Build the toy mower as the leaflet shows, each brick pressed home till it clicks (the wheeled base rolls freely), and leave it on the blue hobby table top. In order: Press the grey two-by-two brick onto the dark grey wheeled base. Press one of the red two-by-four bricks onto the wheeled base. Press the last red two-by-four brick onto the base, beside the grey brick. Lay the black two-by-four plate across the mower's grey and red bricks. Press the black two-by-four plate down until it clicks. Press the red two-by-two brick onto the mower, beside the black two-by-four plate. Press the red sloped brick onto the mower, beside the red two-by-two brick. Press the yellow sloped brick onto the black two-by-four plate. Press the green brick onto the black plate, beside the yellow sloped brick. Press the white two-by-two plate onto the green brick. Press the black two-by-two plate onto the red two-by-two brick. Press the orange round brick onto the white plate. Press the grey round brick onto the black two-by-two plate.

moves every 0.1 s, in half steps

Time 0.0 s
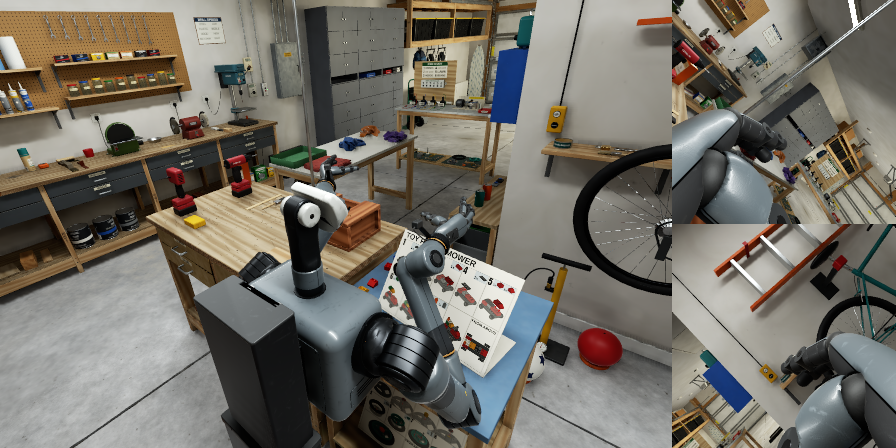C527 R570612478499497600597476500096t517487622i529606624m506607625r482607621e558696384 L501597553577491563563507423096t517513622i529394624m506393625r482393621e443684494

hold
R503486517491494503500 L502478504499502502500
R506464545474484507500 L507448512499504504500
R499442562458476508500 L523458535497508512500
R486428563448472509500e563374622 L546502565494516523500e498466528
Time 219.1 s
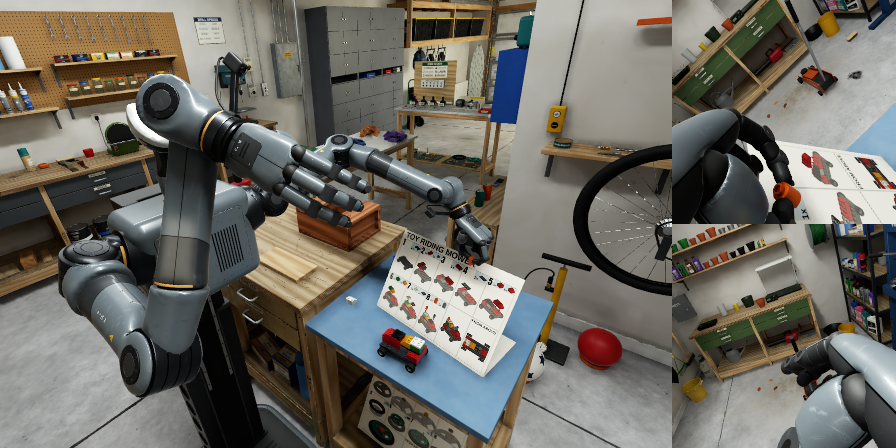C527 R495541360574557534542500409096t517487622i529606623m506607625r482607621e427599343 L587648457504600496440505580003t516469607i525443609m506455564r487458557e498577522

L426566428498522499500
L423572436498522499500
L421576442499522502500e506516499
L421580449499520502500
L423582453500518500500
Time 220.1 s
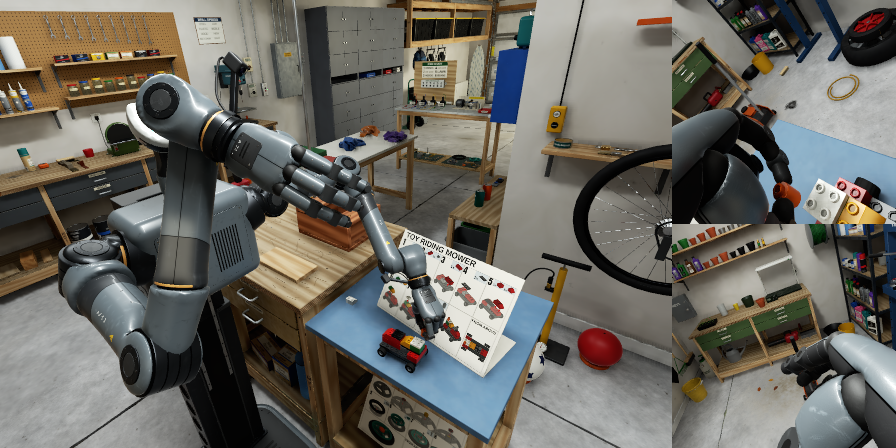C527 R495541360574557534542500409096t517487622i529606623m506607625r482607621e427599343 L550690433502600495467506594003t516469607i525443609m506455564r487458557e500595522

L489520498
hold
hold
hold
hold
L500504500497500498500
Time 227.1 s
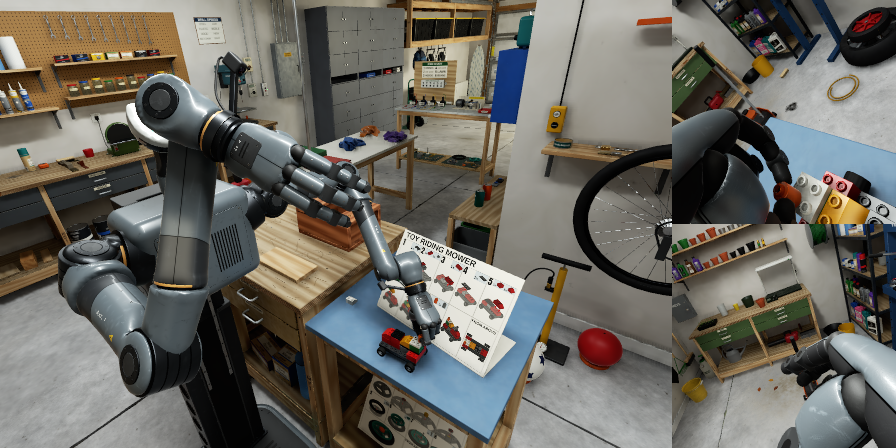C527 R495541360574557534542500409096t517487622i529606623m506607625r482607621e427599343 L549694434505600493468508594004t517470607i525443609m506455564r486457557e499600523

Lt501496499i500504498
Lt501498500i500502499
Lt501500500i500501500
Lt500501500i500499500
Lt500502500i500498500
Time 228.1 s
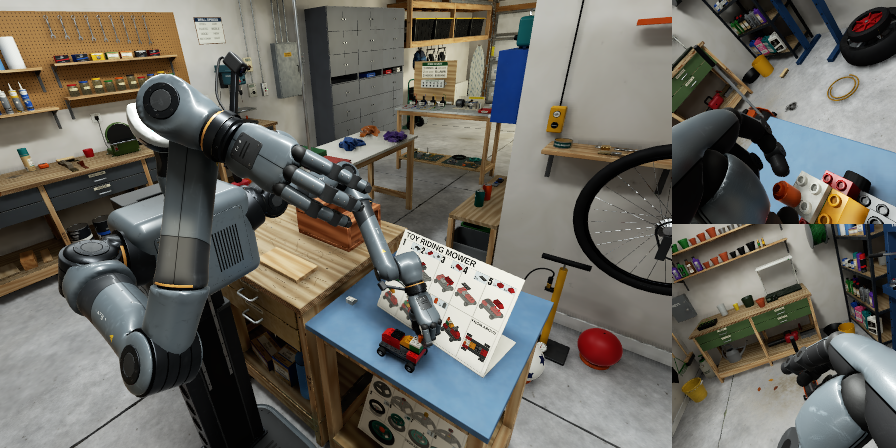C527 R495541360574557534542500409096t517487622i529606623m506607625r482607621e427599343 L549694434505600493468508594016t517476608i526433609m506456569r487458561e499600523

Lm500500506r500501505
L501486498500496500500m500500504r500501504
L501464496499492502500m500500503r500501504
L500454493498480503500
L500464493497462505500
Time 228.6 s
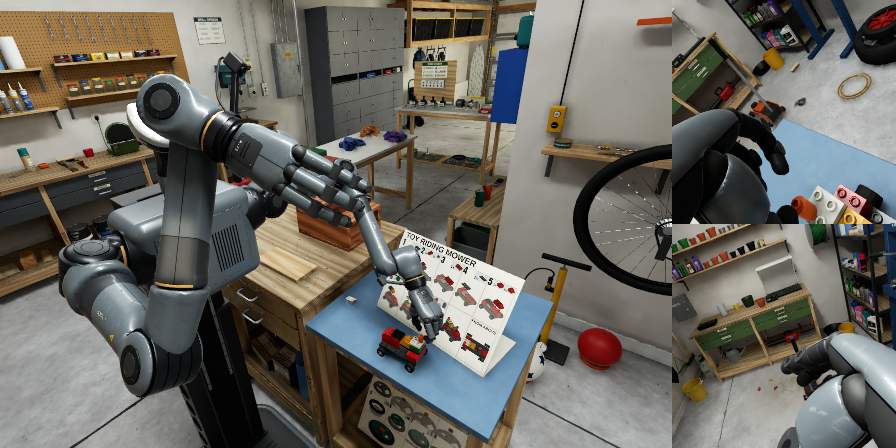C527 R495541360574557534542500409096t517487622i529606623m506607625r482607621e427599343 L549687433504600493457508590015t517475608i526432609m506457575r487460567e498598525

L501466488494448508500
L506456485492444509500
L510436478487444508500
L512418475484448509500
L512402479485454512500
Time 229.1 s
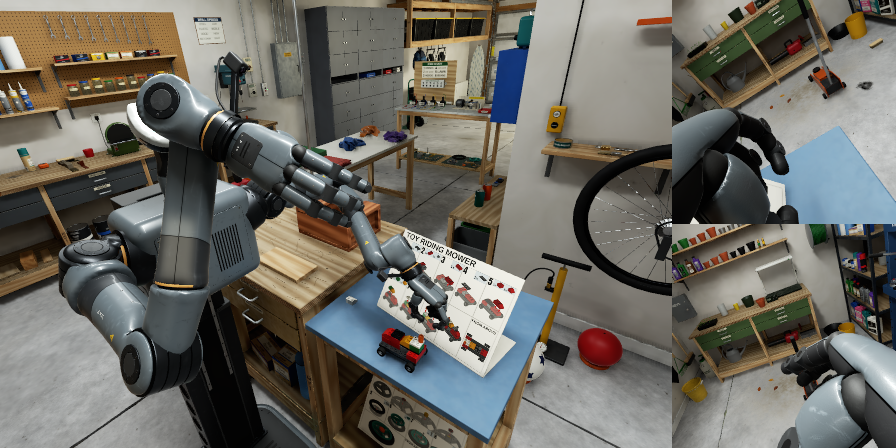C527 R495541360574557534542500409096t517487622i529606623m506607625r482607621e427599343 L551671427501599483419510558015t517475608i526432609m506456575r487460567e491607529

L511390491485464512500
L510386507485476512500
L506388516485486512500e484444520
L500388522488492511500e474474524
L495386525489494509500e474496521
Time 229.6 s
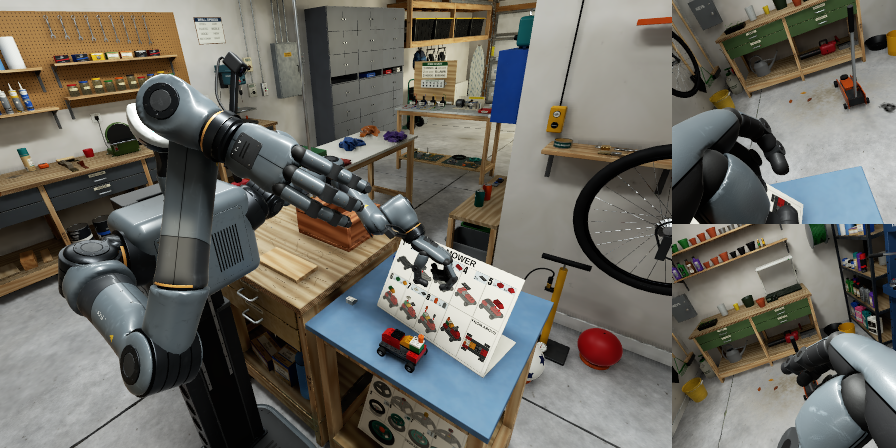C527 R495541360574557534542500409096t517487622i529606623m506607625r482607621e427599343 L552641430494595470409507542015t517475608i526432609m506456575r487460567e488597534

L490394525493498507500
L483410518494500506500
L483438510
L492472504
hold
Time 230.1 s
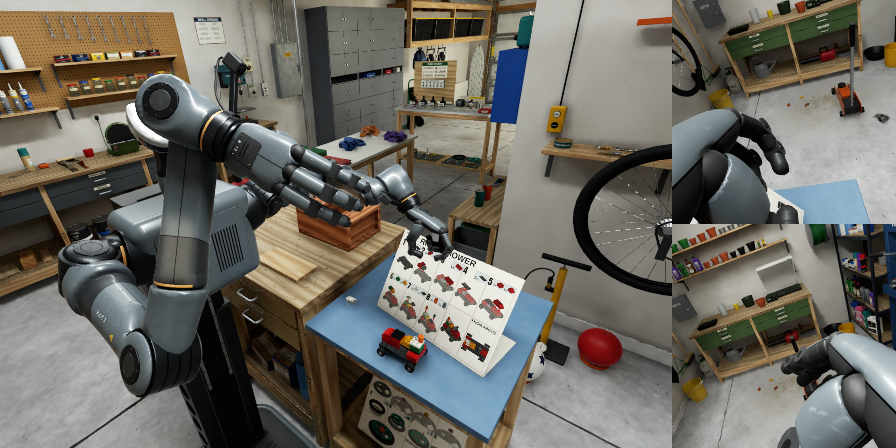C527 R495541360574557534542500409096t517487622i529606623m506607625r482607621e427599343 L549624434491594467409506541015t517475608i526432609m506456575r487460567e484599537

L501498498500500500500
hold
L500500500
R500502500 L500504500
R500510500e500512500 L500512500e500508500
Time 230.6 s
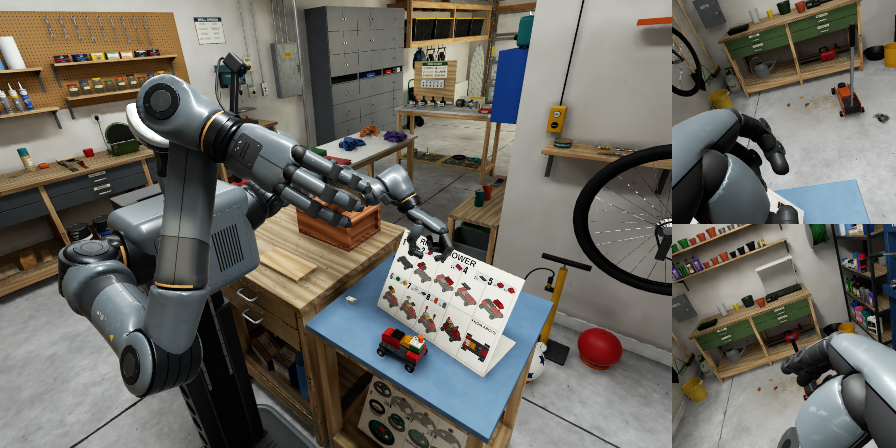C527 R495541360574557534542500409096t517487622i529606623m506607625r482607621e427599343 L549625434491594467409506541015t517475608i526432609m506456575r487460567e484599537

R500524500e500524500 L500522500e500522500
R500536500e500536500 L500534500e500536500
R500544500e500544500 L500544500e500542500
R500554500e498554499 L500554500e499546502
R500552500e498552499 L500552500e500548500
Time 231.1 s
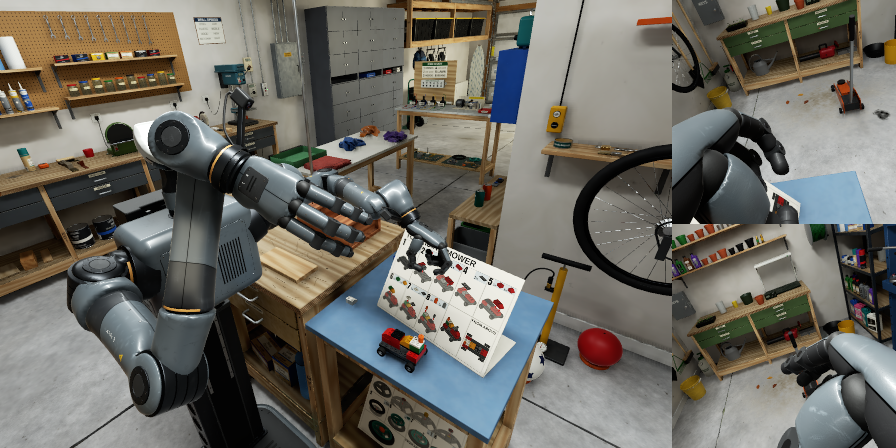C527 R495553360574557534542500409096t517487622i529606623m506607625r482607621e427609342 L549637434491594467409506541015t517475608i526432609m506456575r487460567e484608537

R498548499e500548500 L500548500e500548500
R498546499e500546500 L500548500e500546500
R500546500e500546500 L500546500e500546500
R500542500e500544500 L500542500e500546500
R500542500e500542500 L500542500e500542500
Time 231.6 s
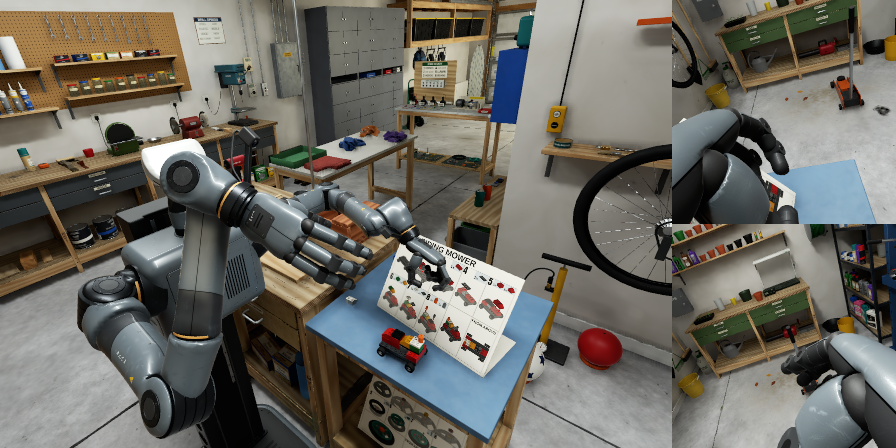C527 R495565360574557534542500409096t517487622i529606623m506607625r482607621e427622342 L549649434491594467409506541015t517475608i526432609m506456575r487460567e484621537

R500542500e500542500 L498542499e500540500
R500540500e500540500 L497540501e500542500
R498540499e500540500 L500540500e500542500
R498538499e502538501 L500538500e500540500
R500540500e502542501 L500540500e500540500
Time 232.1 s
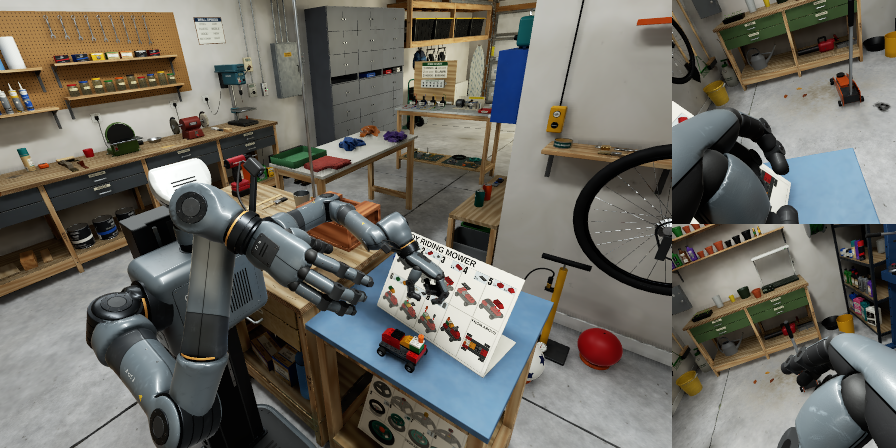C527 R495576360574557534542500409096t517487622i529606623m506607625r482607621e427633343 L549660434491594467409506541015t517475608i526432609m506456575r487460567e484632537

R500542500e500542500 L500542500e500544500
R499538502e500538500 L500538500e500542500
R499526502e503526499 L500526500e501536498
R500512500e503514499 L498512499e501522498
hold
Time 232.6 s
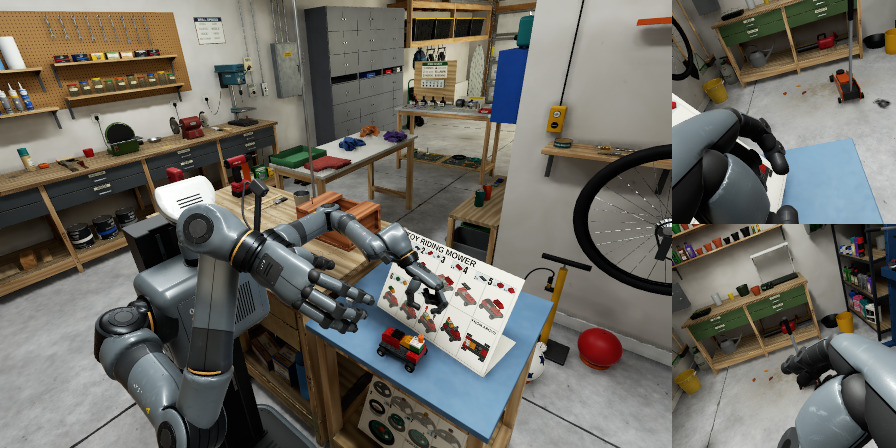C527 R495583360574557534542500409096t517487622i529606623m506607625r482607621e427641343 L549667434491594467409506541015t517475608i526432609m506456575r487460567e484641537

hold
R497502501 L499502502
hold
Lt500501500
L505476503t500503500i500497500
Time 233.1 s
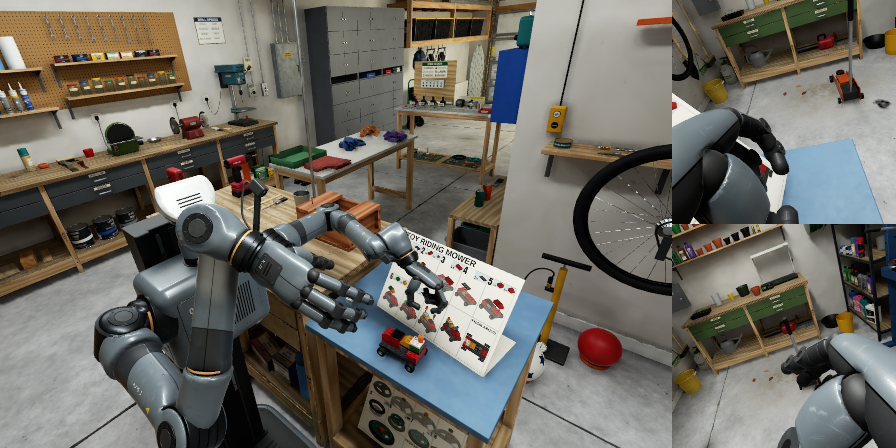C527 R495583360574557534542500409096t517487622i529606623m506607625r482607621e427641343 L549667434491594467409506541015t517476608i526432609m506456575r487460567e484641537

L513438509
L524408518500502500500
L531392526500504500500
L540388534500506500500
L547390541500506500500e523454480
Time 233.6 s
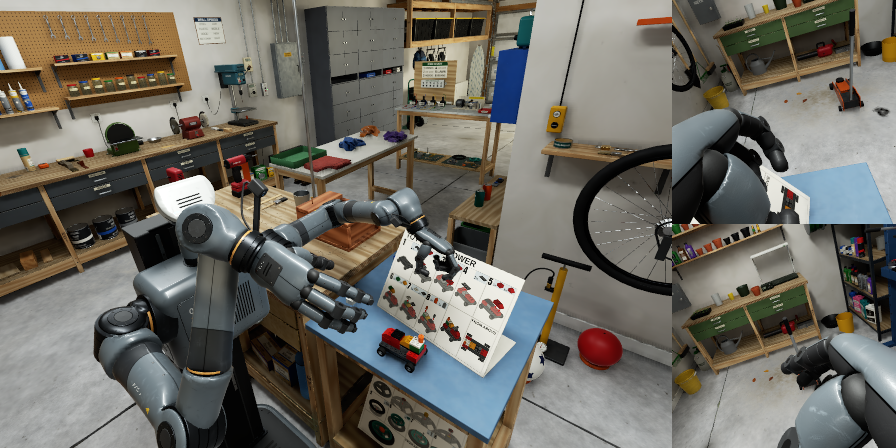C527 R495583360574557534542500409096t517487622i529606623m506607625r482607621e427641343 L557641441490594467410506544019t517478608i526429609m506456575r487460567e488637533

L555402554500506500500e520454482
L562414566500508500500e514452483
L569438580500508500500e510460485
L574464591500508500500e510470485
L575492596500508500500e509476487
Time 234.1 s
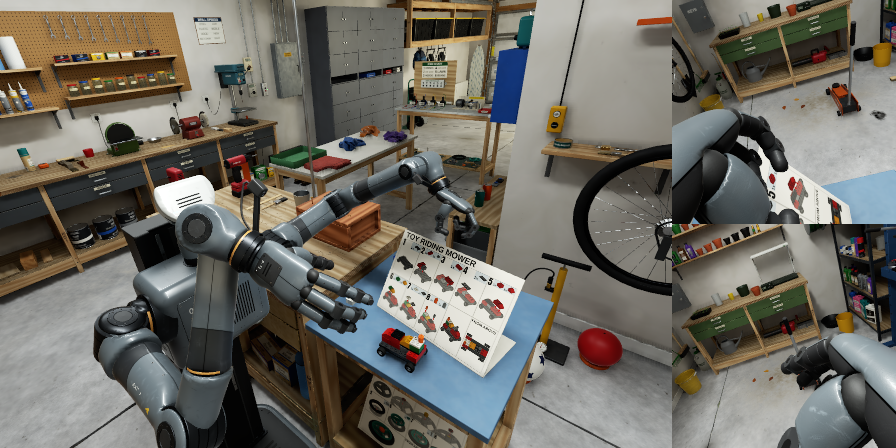C527 R495583360574557534542500409096t517487622i529606623m506607625r482607621e427641343 L575624461487594467414506550019t517478608i526429609m506456575r487460567e492626529

L573516600501506498500e508478488
L568540599501504498500
L560556596501504498500
L551572590
L541584586
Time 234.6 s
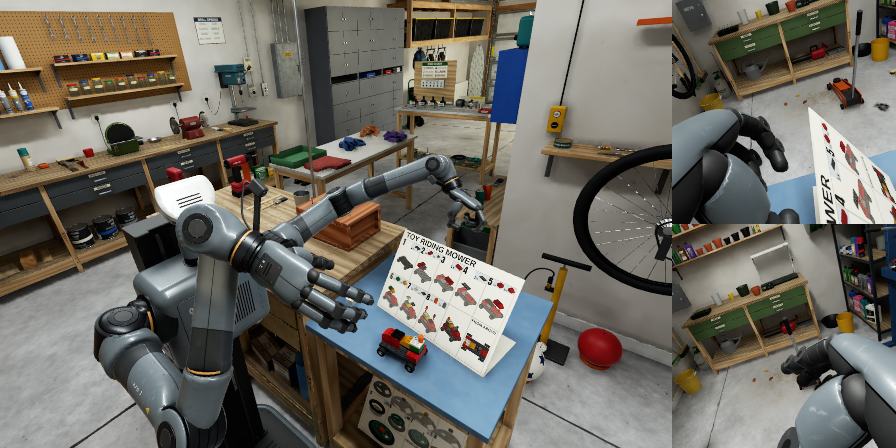C527 R495583360574557534542500409096t517487622i529606623m506607625r482607621e427641343 L591638486486594468416506554019t517478608i526429609m506456575r487460567e494622526

L531596579e504520501
L522602571500496500500
L515608563502494501500
L508612556502492501500
L503614553501490498500e485546519
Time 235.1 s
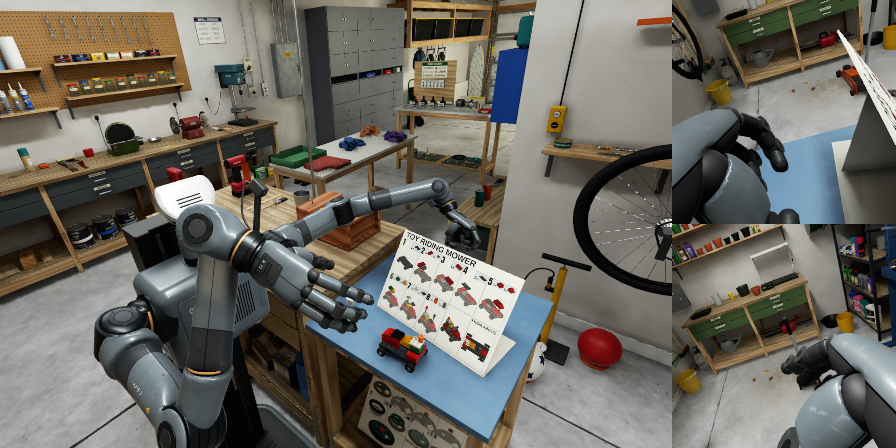C527 R495583360574557534542500409096t517487622i529606623m506607625r482607621e427641343 L596666503487594467413505550019t517478608i526429609m506456575r487460567e495632528

L496616548501490498500e480546518
L493616543501490498500e482546517
L490618539500490500500
L489612534500490500500
L490598525500492500500
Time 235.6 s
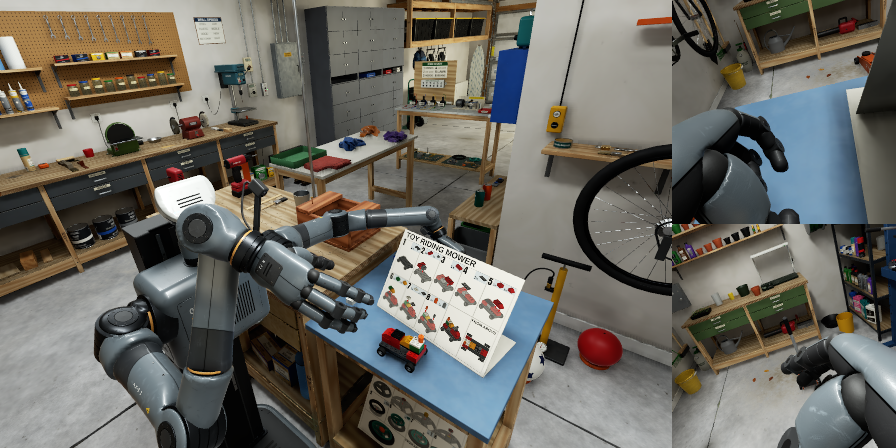C527 R495583360574557534542500409096t517487622i529606623m506607625r482607621e427641343 L594697514490594466409506542019t517478608i526429609m506456575r487460567e490645531

L493566514
L497526505
hold
hold
hold
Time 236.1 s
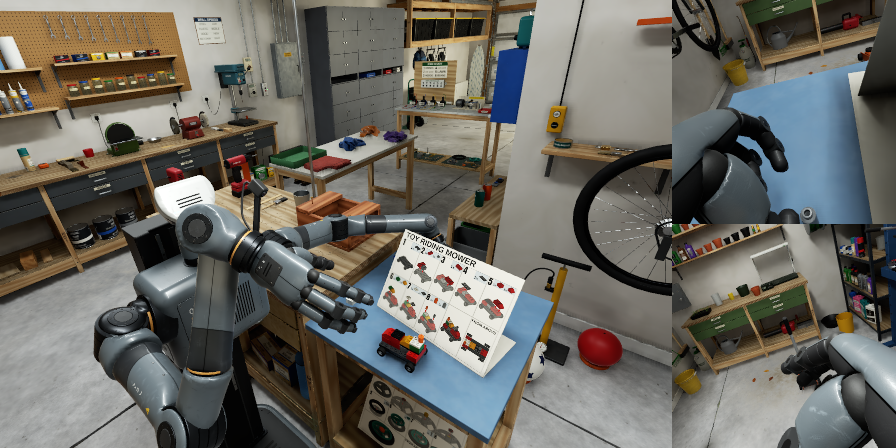C527 R495583360574557534542500409096t517487622i529606623m506607625r482607621e427641343 L594703515491594466409506541019t517478608i526429609m506456575r487460567e490650531

L500500500
L499506497t500497500i500503500
L495524489t500497499i500502499m500500499r500500499
L494544484t500498500i500502500m500499500r500501500
L493554488t500499500i500501500m500499500r500500499
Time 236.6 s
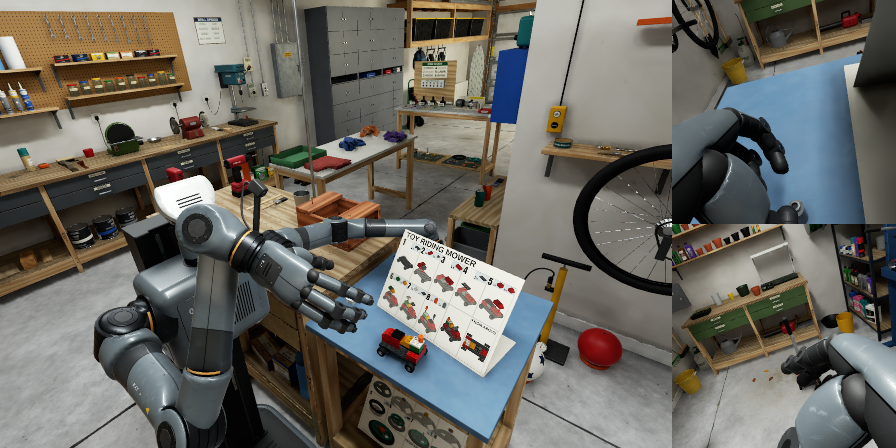C527 R495583360574557534542500409096t517487622i529606623m506607625r482607621e427641343 L593709513491594466409506541016t517476607i526431609m506456574r487460566e489652531

L497550493t500498499i500503499m500500497r500500497
L497536498t500501500i500501500m500501500r500500501
L498518499t500501500
L500506500i500499501m500500502r500500502
hold
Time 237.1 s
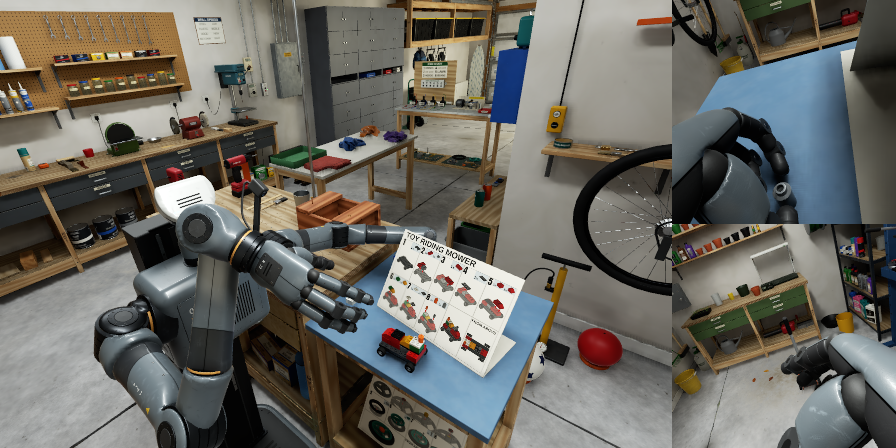C527 R495583360574557534542500409096t517487622i529606623m506607625r482607621e427641343 L593716513491594466409506541015t517476607i526432609m506456575r487460567e489656529

hold
hold
L497498501
L497496501e497488505
Le501490503
hold
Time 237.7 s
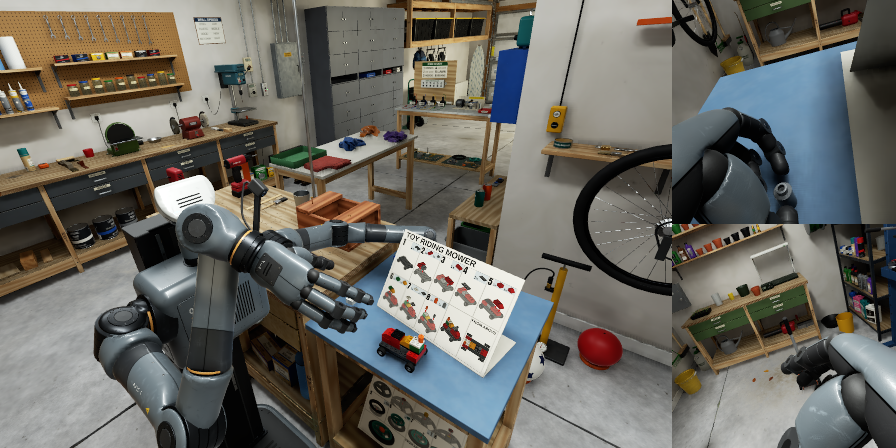C527 R495583360574557534542500409096t517487622i529606623m506607625r482607621e427641343 L592715513491594466409506541015t517476607i526432609m506456575r487460567e489655530

L498500499
hold
hold
Lt500498500i500503500
Lt500495500i500505500
Li500505500
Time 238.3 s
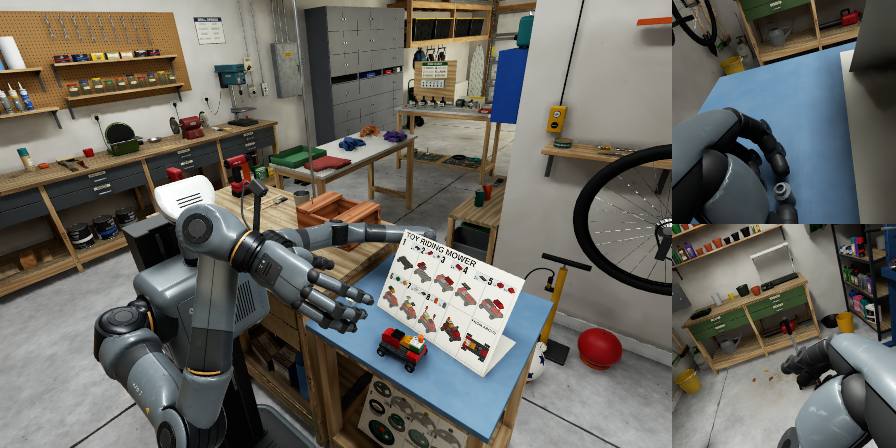C527 R495583360574557534542500409096t517487622i529606623m506607625r482607621e427641343 L592715513491594466409506541012t517474607i526435609m506456575r487460567e489655530

Li500505500
Lt500498500i500505500
Lt500498500i500505500
Lt500498500i500505500
Lt500502500i500501500
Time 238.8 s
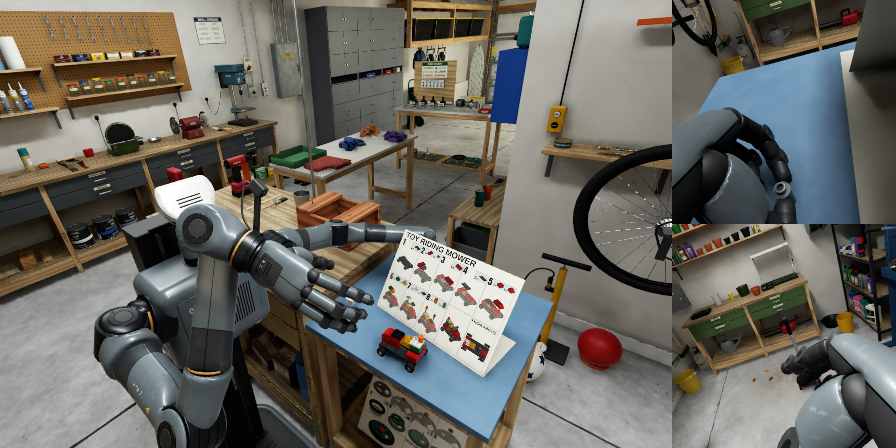C527 R495583360574557534542500409096t517487622i529606623m506607625r482607621e427641343 L592715513491594466409506541005t517470608i525442609m506456575r487460567e489655530

Lt501498499i500503498m500500499r500500499
Lt501494497i500506496m500500497r500500497
Lt501491496i499507495
Lt501492497m500500497r500500497
Lt501491497i499509496m500500497r500500497
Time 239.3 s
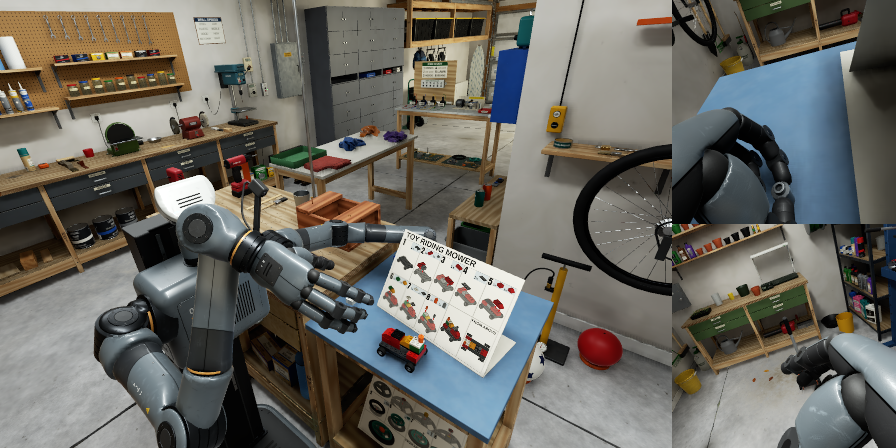C527 R495583360574557534542500409096t517487622i529606623m506607625r482607621e427641343 L592715513491594466409506541003t517469607i525443608m506456572r487460564e489655530

Lm500500497r500500497
Lm500500497r500500497
L496496502m500500497r500500497
L478474512
L455452523500502500500m500500497r500499498
